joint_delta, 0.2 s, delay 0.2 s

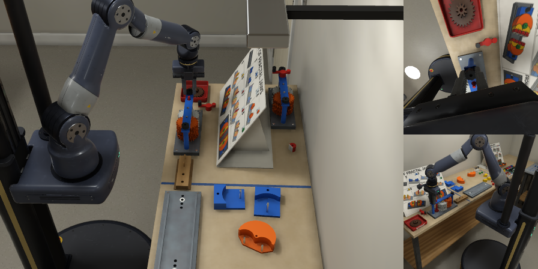R joints -45 42 80 1 58 132, 404 350 923, 0 1 -100, 100 5 0, 22. Torso joints 505. Base. Camera 527 -1120 2022, -4 75 -67, 100 4 -2

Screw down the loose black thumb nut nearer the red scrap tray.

R500500499500502483490 B500500500
